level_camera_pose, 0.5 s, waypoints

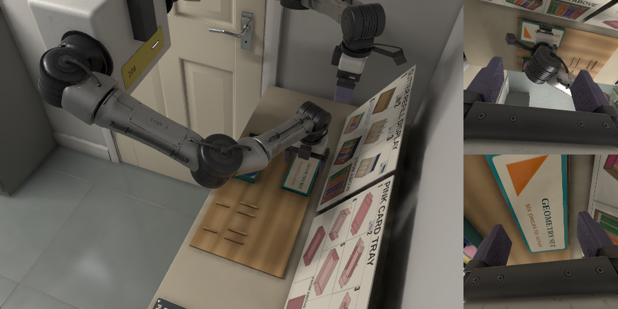R 211 993 855, 0 100 0, 92 0 -40, 92. L 278 698 846, 0 100 0, -37 0 -93, 94. Base. Camera 1048, 0 75 66, 100 1 0
R553748464500600500592500460092 L570675461500600500463500407094 B500500500

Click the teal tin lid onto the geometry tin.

R552757464500600500592500460092
